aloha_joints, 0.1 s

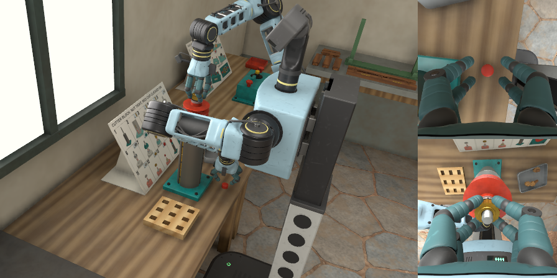R joints 149 18 -114 107 143 -78 162, 338 -16 390, 0 0 -100, -2 -100 0, 11, tips 20 -13 128, 19 14 129, -19 14 129, -19 -14 130. L joints 90 4 -128 128 -141 46 -28, 207 -75 53, 4 -42 -91, -99 -11 0, 39, tips 19 27 131, 19 -27 131, -19 -28 131, -19 27 131. Torso joints 661. Base. Camera -81 1073 954, 26 -80 -53, -92 -37 11
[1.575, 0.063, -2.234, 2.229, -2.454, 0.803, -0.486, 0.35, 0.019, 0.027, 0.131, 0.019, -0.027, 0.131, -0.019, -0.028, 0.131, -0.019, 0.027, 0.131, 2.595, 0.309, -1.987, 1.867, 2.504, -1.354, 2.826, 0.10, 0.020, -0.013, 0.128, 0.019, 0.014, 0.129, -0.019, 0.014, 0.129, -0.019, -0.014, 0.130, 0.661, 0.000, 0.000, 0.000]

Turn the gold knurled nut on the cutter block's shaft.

[1.575, 0.063, -2.234, 2.230, -2.454, 0.803, -0.486, 0.35, 0.019, 0.028, 0.131, 0.019, -0.027, 0.131, -0.019, -0.028, 0.131, -0.019, 0.028, 0.131, 2.580, 0.313, -1.972, 1.864, 2.492, -1.364, 2.765, 0.08, 0.020, -0.015, 0.128, 0.019, 0.015, 0.129, -0.019, 0.015, 0.129, -0.019, -0.016, 0.130, 0.661, 0.000, 0.000, 0.000]
